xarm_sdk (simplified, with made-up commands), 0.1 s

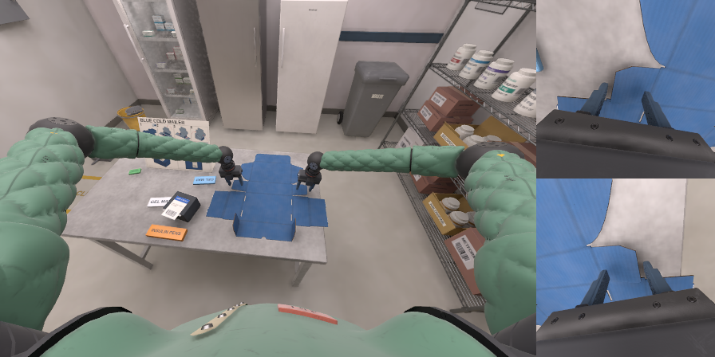R 745 -197 35, 1 14 -99, -9 -99 -14, 60. L 781 181 35, -2 -14 -99, -9 -99 14, 60. Base. Head 0 49. Camera 148 -1 812, 65 0 -76, 0 -100 0
right.set_servo_cartesian([745.5, -197.0, 35.1, -172.1, 0.1, -5.4])
right.set_gripper_position(467)
left.set_servo_cartesian([781.1, 180.6, 34.5, 172.1, 0.1, -5.4])
left.set_gripper_position(465)
base.move(0.0, 0.0, 0.0)
head.move(-0.1, 48.6)

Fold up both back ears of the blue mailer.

right.set_servo_cartesian([743.7, -196.6, 36.4, -172.1, 0.1, -5.5])
left.set_servo_cartesian([780.6, 180.7, 35.8, 172.1, 0.1, -5.4])
base.move(0.1, 0.0, 0.0)
head.move(0.1, 48.6)
